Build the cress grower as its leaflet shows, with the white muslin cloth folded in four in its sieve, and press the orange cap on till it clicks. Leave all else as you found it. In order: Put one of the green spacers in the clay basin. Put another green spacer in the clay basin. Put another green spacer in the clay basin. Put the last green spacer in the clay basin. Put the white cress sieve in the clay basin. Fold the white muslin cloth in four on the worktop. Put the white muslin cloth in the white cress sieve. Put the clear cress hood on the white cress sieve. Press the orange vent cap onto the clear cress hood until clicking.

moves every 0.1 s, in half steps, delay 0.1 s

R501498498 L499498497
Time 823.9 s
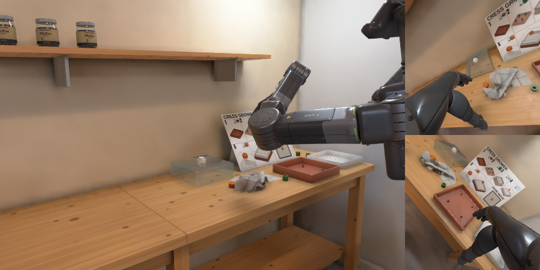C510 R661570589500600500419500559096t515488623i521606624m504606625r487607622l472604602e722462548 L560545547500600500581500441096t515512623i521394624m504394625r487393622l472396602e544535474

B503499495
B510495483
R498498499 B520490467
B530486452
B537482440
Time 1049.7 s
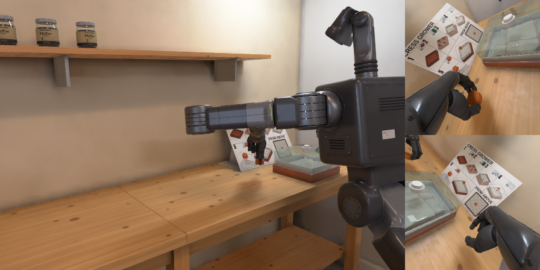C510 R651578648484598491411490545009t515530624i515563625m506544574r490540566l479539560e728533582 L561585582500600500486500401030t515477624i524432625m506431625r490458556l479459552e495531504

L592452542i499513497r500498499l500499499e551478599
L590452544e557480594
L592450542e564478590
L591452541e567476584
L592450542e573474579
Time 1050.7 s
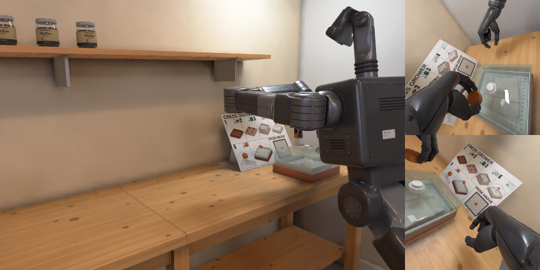C510 R651578648484598491411490545009t515530624i515563625m506544574r490540566l479539560e729533582 L608562604500600499486499401030t515477624i525433625m506431625r490457556l478458551e529519547

L548524522
L521554509
L507564502
L500548497
L500522497
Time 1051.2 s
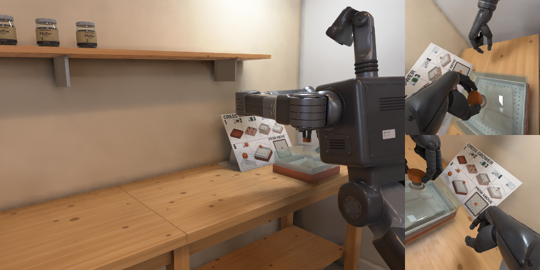C510 R651578648484598491411490545009t515530624i515563625m506544574r490540566l479539560e728533582 L618571609500600500486500401030t515477624i525433625m506431625r490457556l478458551e541523553

hold
hold
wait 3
L497498497
L496498495
hold
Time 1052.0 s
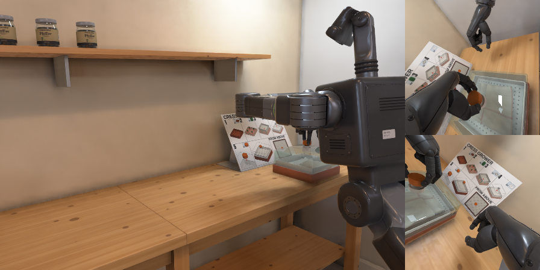C510 R651578648484598491411490545009t515530624i515563625m506544574r490540566l479539560e729533582 L618572609500600500486500401030t515477624i525433625m506431625r490457556l478458551e540525553

hold
L499496498t503475492i497513496
hold
L499498498t503471490i497515495m500515494
L500506497t504467488i498517495m499517494e504498502
L500514497t504466487i498518494
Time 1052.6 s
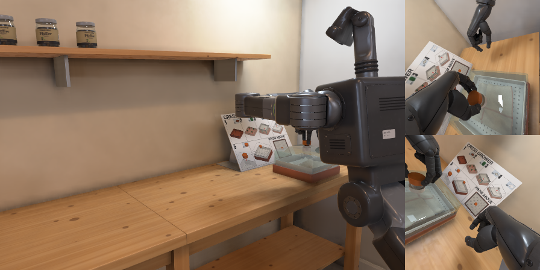C510 R651578648484598491411490545009t515530624i515563625m506544574r490540566l479539560e728533582 L617572609500600500486500401030t515477624i524433625m506431625r490457556l478458551e540525553

L500514497m499518493
L500516497
L499514498
L499512498
L499516498
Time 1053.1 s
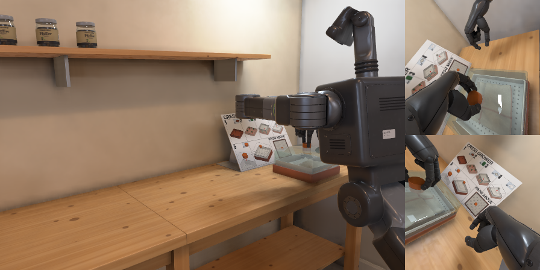C510 R651578648484598491411490545009t515530624i515563625m506544574r490540566l479539560e728533582 L618576609500600500486500401029t515477624i524433625m505432625r490457556l478458551e540526553

L499520498
hold
L499514496t503465487i497515495m500515495
L499508496
L499500496
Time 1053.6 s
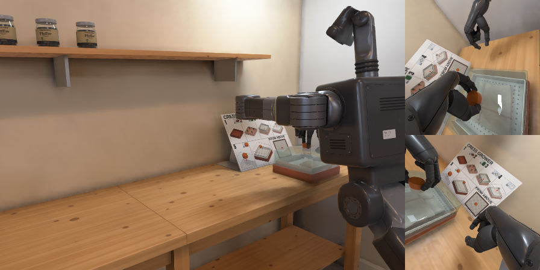C510 R651578648484598491411490545009t515530624i515563625m506544574r490540566l479539560e728533582 L618577609500600501486501401029t515477624i524434625m505433624r490457556l478458551e540527553

L497494497
L497488497
hold
L500490497
hold
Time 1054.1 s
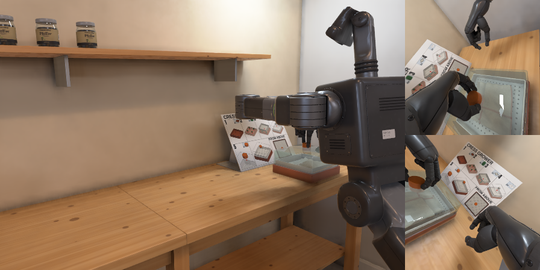C510 R651578648484598491411490545009t515530624i515563625m506544574r490540566l479539560e728533582 L617576609500600500486500401029t515477624i523434625m505432625r490457556l478458551e540526553

hold
hold
L499498498
L499502498
hold
hold
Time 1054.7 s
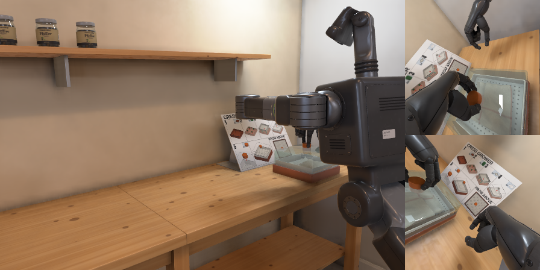C510 R651578648484598491411490545009t515530624i515563625m506544574r490540566l479539560e729533582 L618576609500600500486500401029t515477624i523434625m505432625r490457556l478458551e540526553

hold
L499498496t501482496i499508498m501508498
L499500496t500501500i500501500m500501500
Li500499500m500499500
L499496496t500501500i500498500m500498500
Lt500501500i500498500m500498500
L499494498t500502500i500498500m500498500
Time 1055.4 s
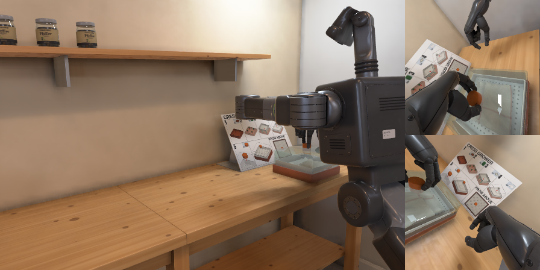C510 R651578648484598491411490545009t515530624i515563625m506544574r490540566l479539560e729533582 L618576608500600500486500401034t515479624i524431625m505429625r490457556l478458551e540526553

L499492498t500507500i500491500m500492500r500502504l500501503
L499488498t500506500i500491500m501492500
L497470497t500504500m501495500r500502507l501502506
L491452492r500500504l500501504e493468498
L467452473t500499500r500500504l500500503
